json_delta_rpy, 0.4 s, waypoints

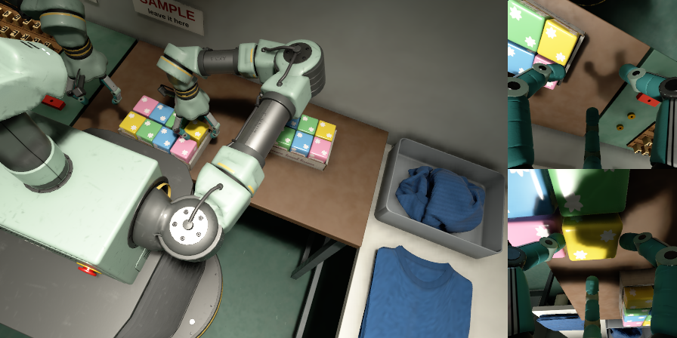R 380 -57 84, -2 -18 -98, 80 -59 9, 69, tips 0 -42 147, 37 22 147, -36 21 147. L 328 199 165, 0 0 -100, -82 57 0, 69, tips 0 43 147, 37 -21 147, -37 -21 147. Base. Camera -80 -315 907, 44 8 -90, 36 -93 9

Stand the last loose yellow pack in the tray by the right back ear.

{"right": {"position": {"x": 16.1, "y": -3.0, "z": 14.5}, "grip": 0.50, "thumb": {"thumb_x": 0.0, "thumb_y": -2.0, "thumb_z": 0.0}, "index": {"index_x": 0.5, "index_y": 0.3, "index_z": -0.1}, "middle": {"middle_x": -1.0, "middle_y": 0.6, "middle_z": 0.2}}, "left": {"position": {"x": 0.1, "y": 0.1, "z": 0.0}, "rotation": {"roll": 0.1, "pitch": 0.0, "yaw": 0.0}, "thumb": {"thumb_x": 0.0, "thumb_y": 0.1, "thumb_z": 0.0}, "index": {"index_x": 0.1, "index_y": 0.0, "index_z": -0.1}, "middle": {"middle_x": -0.1, "middle_y": 0.0, "middle_z": -0.1}}}
